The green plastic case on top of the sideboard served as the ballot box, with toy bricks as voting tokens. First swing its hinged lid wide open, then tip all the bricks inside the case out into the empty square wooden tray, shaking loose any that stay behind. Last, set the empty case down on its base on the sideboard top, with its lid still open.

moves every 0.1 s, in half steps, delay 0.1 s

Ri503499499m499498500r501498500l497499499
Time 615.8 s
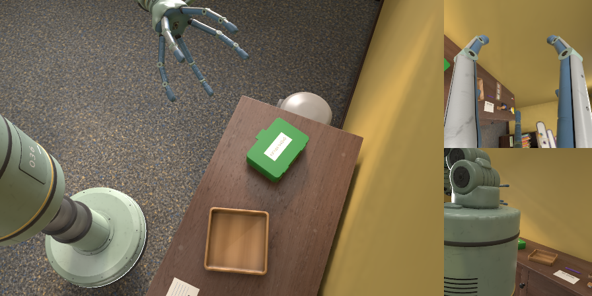C566 R488646361555507417422470445182t500400692i595469692m559581692r441581692l405469692e403614409

Ri516495493m496495501r504495501l484495493
Rm487482506r513482506
Rm487482505r513482505
Ri503499498m487482504r513482504l497499498
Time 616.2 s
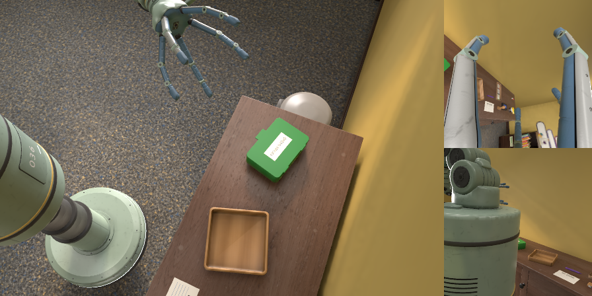C566 R488646361555507417422470445162t500400691i610464685m547565696r453565696l390464685e403614409

Rm487482503r513482503
Rm487482501r513482501
Rm487482500r513482500
Rm487482499r513482499
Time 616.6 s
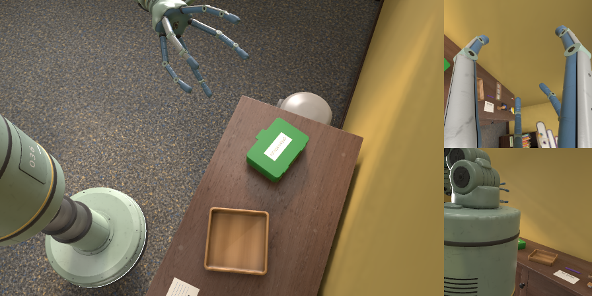C566 R488646361555507417422470445124t500400692i611464684m531543698r469543698l389464684e403614409

Rm487482498r513482498
Rm487482497r513482497
Rm487482496r513482496
Rm488483494r512484495
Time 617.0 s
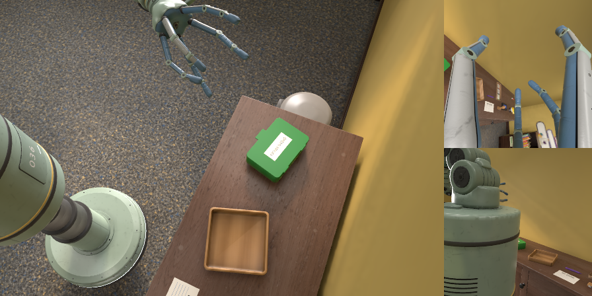C566 R488646361555507417422470445087t500400691i611464684m514519695r486519695l389464684e403614409

Rm488483493
Rm488484492
R500508500m489485492
R500520500m492490493e502520501
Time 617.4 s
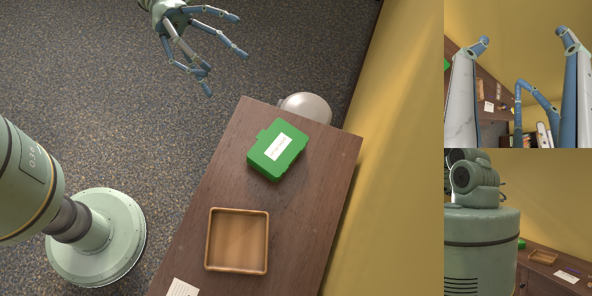C566 R488647361555507417422470445064t500400691i611464684m499498685r493509692l389464684e403615409

R500536500m496494494e500536500
R500546500e500548500
R500554500e502552501
R500556500e502554501
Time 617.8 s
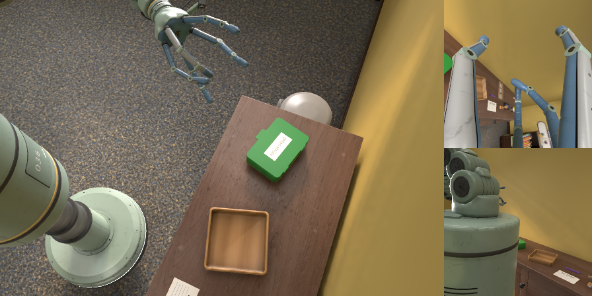C566 R488656361555507417422470445069t500400691i611464684m494492680r493509691l389464684e403624409

R501552498e500552500
R500546500e500548500
R500546500e500546500
R500546500e500546500
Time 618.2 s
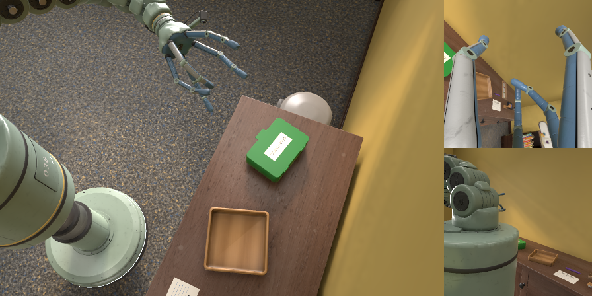C566 R488667361555507417422470445069t500400691i611464684m494492680r493509691l389464684e403635410

R498548499e500548500
R500548500e500548500
R500546500e500546500
R500540500e500540500
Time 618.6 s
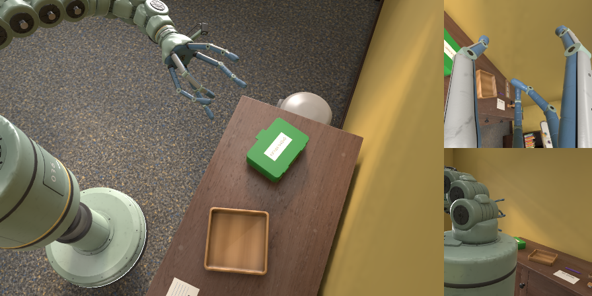C566 R488677361555507417422470446069t500400691i611464684m494492680r493509691l389464684e403645410

R500532500e501534498
R500520500
R500506500
hold
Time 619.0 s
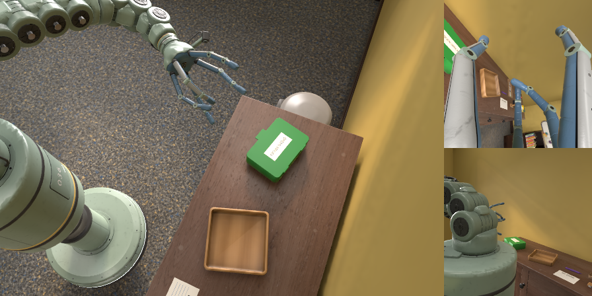C566 R488681361555507417422470445069t500400691i611464684m494492680r493509691l389464684e403649409

hold
hold
hold
R503504502512502495500
R510508503524506491500
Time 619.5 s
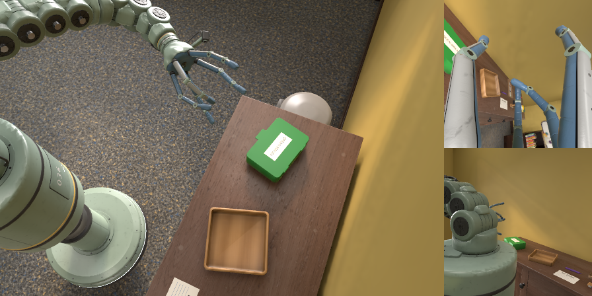C566 R488681361555509417421473445069t500400691i611464684m494492680r493509691l389464684e404649409

R516510505533510487500
R519510507539512484500
R519510507546514480500
R522510506550516478500
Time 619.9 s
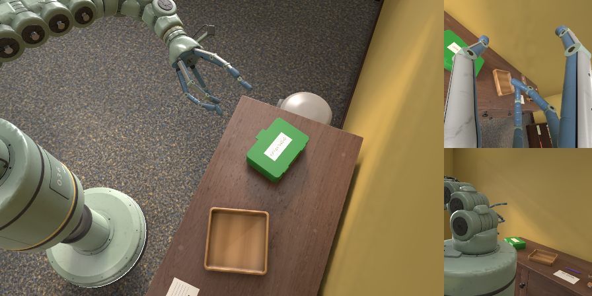C566 R491685363549526417414498448069t500400691i611464684m494492680r493509691l389464684e408645409

R526510508551518479500
R526512508551520479500
R526512508551520479500
R526512508550520478500
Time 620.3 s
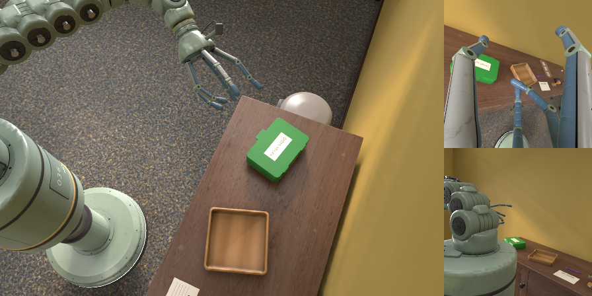C566 R496688365543549425410528467069t500400691i611464684m494492680r493509691l389464684e415640405

R527510509551522479500
R527514509551522479500
R530514508551524479500e525480464
R529518510550526481500e526486467
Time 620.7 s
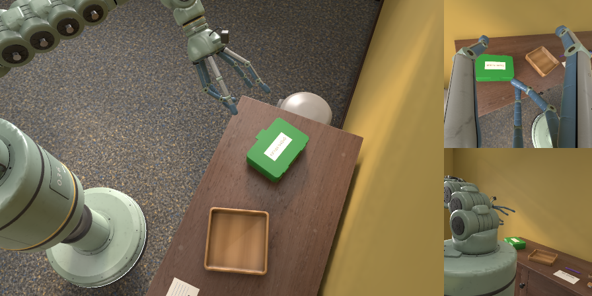C566 R501692367541568439413549497069t500400691i611464684m494492680r493509691l389464684e421635398

R532524512549526482500e529484461
R531534511548528481500e527474460
R531560511544530479500e525484461
R530588512540528479500e525500468
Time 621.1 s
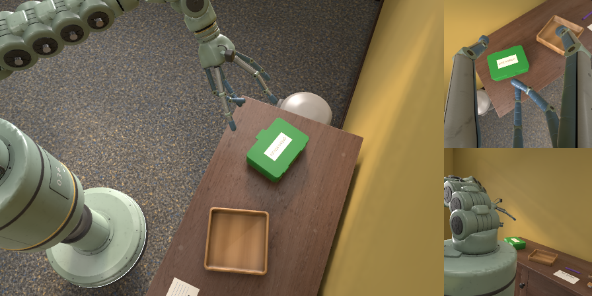C566 R508701371540580456424556532068t500400691i611464684m494492680r493509691l389464684e427632391

R522598510529522482500e518518476
R513596505517514487500e513534489
R507578504510508490500e508530493
R503562502508506493500
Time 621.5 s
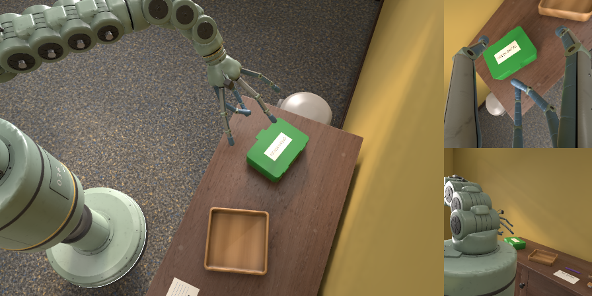C566 R512721373543582462435558550068t500400691i611464684m494492680r493509691l389464684e431639388

R502532501
hold
R500502500
hold
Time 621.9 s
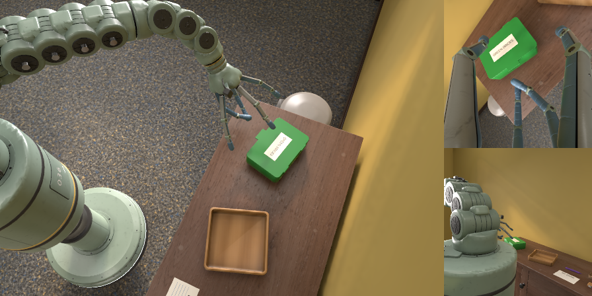C566 R512725373544582463437557552068t500400691i611464684m494492680r493509691l389464684e431641388

hold
hold
R502528497
R506556497
R509566492501500498500
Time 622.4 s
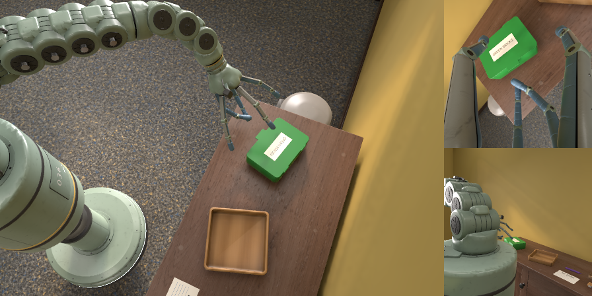C566 R513728373544582463436557552068t500400691i611464684m494492680r493509691l389464684e432646388

R512556491
R516540488
R520528486
R520516486
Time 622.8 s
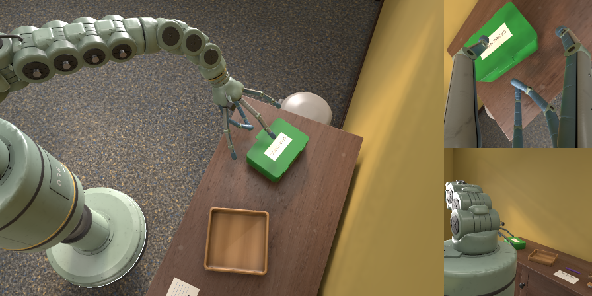C566 R515739370544582463437557552068t500400691i611464684m494492680r493509691l389464684e435654386

R519508488
R517504487
R514502487
R509500492
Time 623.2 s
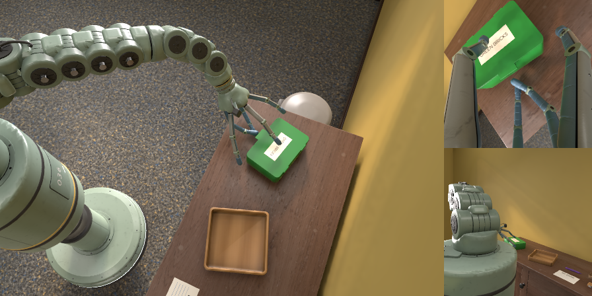C566 R519741368544582464437557552068t500400691i611464684m494492680r493509691l389464684e438656384

hold
hold
Re513478494
hold
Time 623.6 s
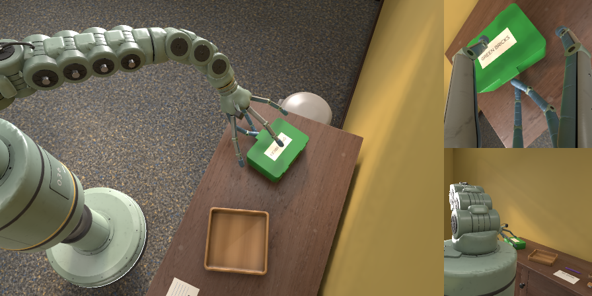C566 R520741367545582464437557552068t500400691i611464684m494492680r493509691l389464684e439654383

hold
hold
R499502497
hold
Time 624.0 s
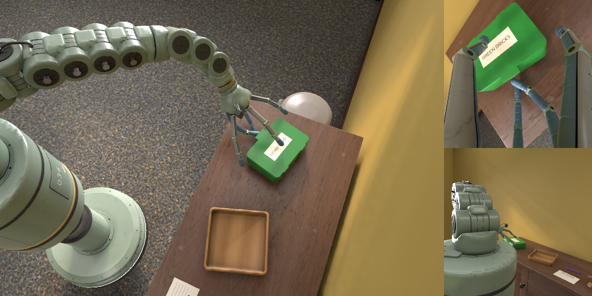C566 R520741367545582464437558552068t500400691i611464684m494492680r493509691l389464684e440653383

R499502497
hold
hold
hold
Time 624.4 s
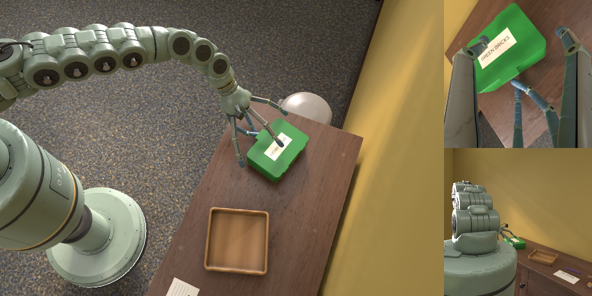C566 R520741367545582464437557552068t500400691i611464684m494492680r493509691l389464684e440653382

Ri484505507m495493492l516505507
Ri483505507l517505507
Ri479507508m496494493l521507508
Ri479507506l521507506
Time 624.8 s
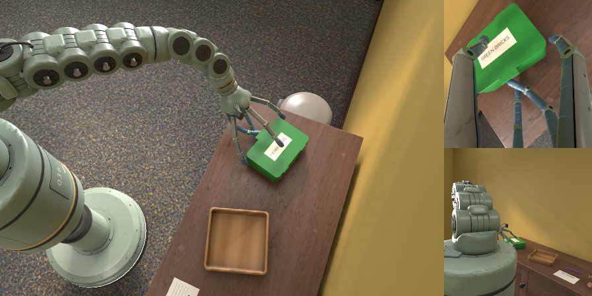C566 R520741367545582464437557552074t500400691i593470692m489486672r493509691l407470692e440653382

Ri479507506l521507506
Ri479507505l521507505
Ri479507505l521507505
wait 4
R499500502
hold
hold
hold
Rm494492490
hold
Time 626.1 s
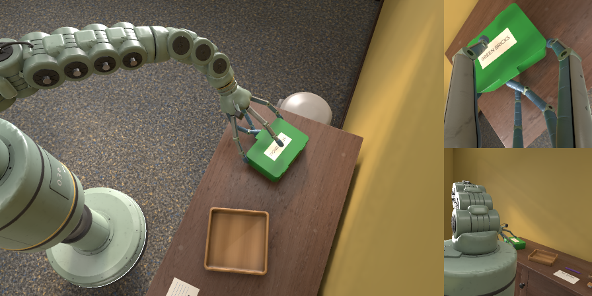C566 R520741367545582464437557552076t500400691i589471693m488483669r493509691l410471693e440653382

Rm494492489
Rm492489487
Rm492489486
Rm497496491
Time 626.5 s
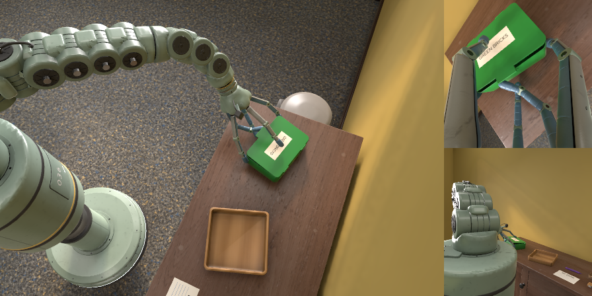C566 R520741367545582464437557552085t500400691i589471693m480472655r493509691l410471693e440653383

hold
hold
hold
Ri514495495m504506508l486495495
Ri521493491l479493491
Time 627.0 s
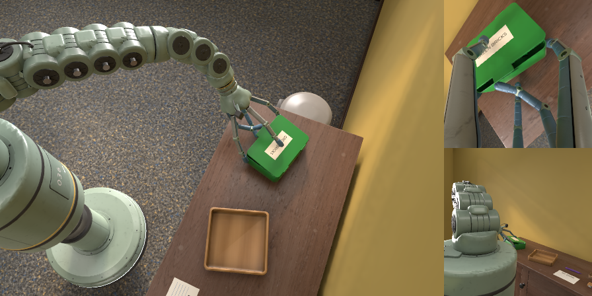C566 R520741367545582464437557552085t500400691i590471693m480473652r493509691l409471693e440653383

hold
Ri514495493l486495493
Ri504499499l495499499
Ri500500501l500500501
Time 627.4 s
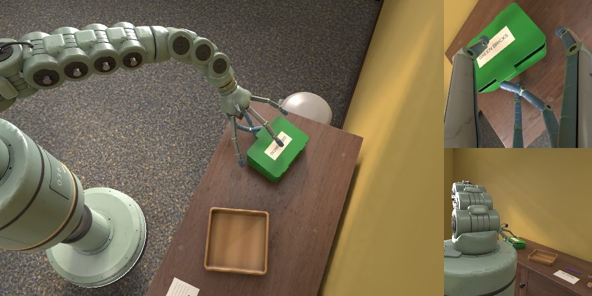C566 R520741367545582464437557552081t500400692i613463683m483477658r493509691l386463683e440653382

Ri497501502l503501502
Rl503501502
hold
Ri499500501
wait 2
R502492497
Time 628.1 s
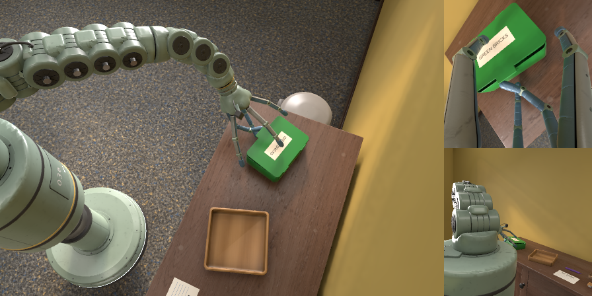C566 R520741367545582464437557552081t500400691i610464686m483477658r493509691l390464686e440653382

R504482493
R503468490
R504454489
R509442484
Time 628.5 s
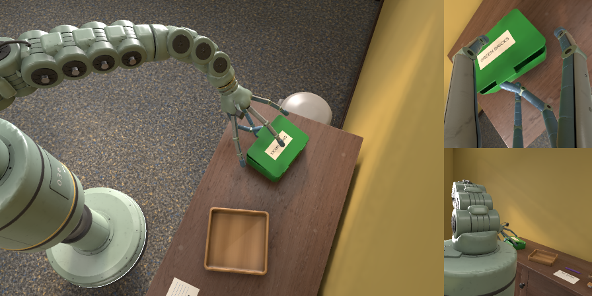C566 R520737365545582464437557552081t500400691i609464686m483477658r493509691l390464686e440647381

R516438479
R524440475498500499500
R529442473497498498500
R535448472496496495500
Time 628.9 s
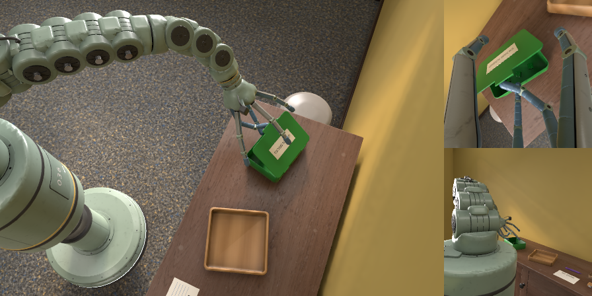C566 R524724361545581464437558552081t500400691i609464686m483477658r493509691l390464686e442638377

R540454467493494492500
R543462465492494491500
R545468461491494488500
R549476459491492488500
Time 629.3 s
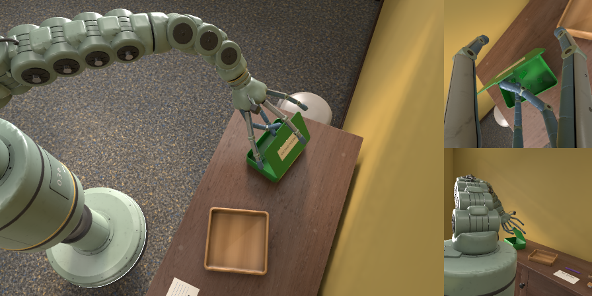C566 R533714354551577462438564546081t500400691i609464686m483477658r493509691l390464686e445636373

R547482458493492489500
R549488459494494490500
R547492462496494491500
R540496467497496494500i501500499l499500499
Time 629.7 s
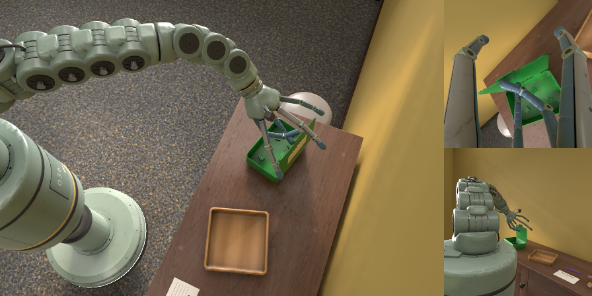C566 R543711345558571461441570540081t500400691i609464686m483477658r493509691l390464686e449639367

R530498476
R509494496
R487488511i501500499l499500499
R468484528e470478529
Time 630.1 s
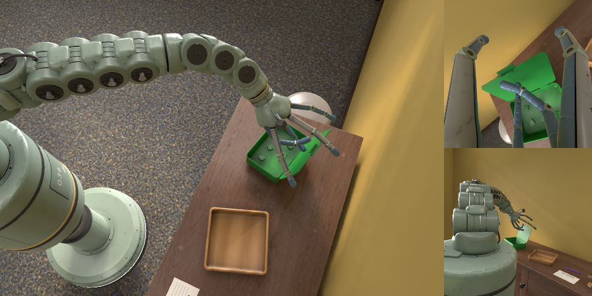C566 R548709342560570461442572538081t500400691i610464685m483477658r493509691l389464685e450640366

R456488537e460478537
R444496549501504503500
R435506557503508506500
R430518561502508508500
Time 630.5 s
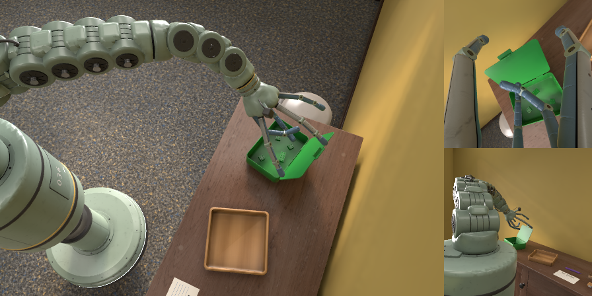C566 R538708350559570461442571540081t500400691i611464684m483477658r493509691l389464684e441635374

R432528562502508508500
R437540561503508506500
R443550555503508506500
R451554545503508506500
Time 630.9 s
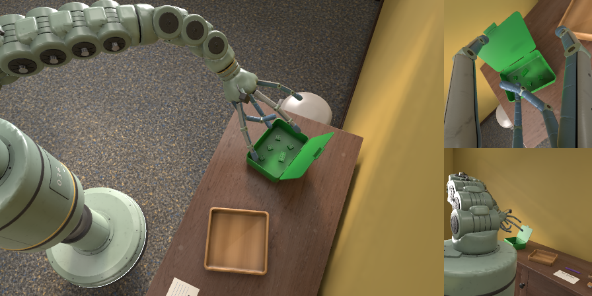C566 R524715363554574460441567545081t500400691i611464684m483477658r493509691l389464684e434637383

R464552535501506505500
R474546524501504505500
R483536518
R492520509
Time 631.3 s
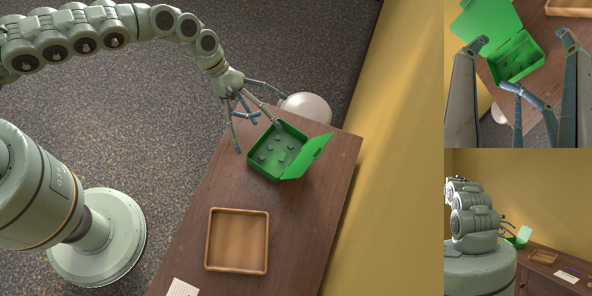C566 R516725370550576459441565548081t500400691i611464684m483477658r493509691l389464684e432643388

hold
hold
hold
hold
R502530497
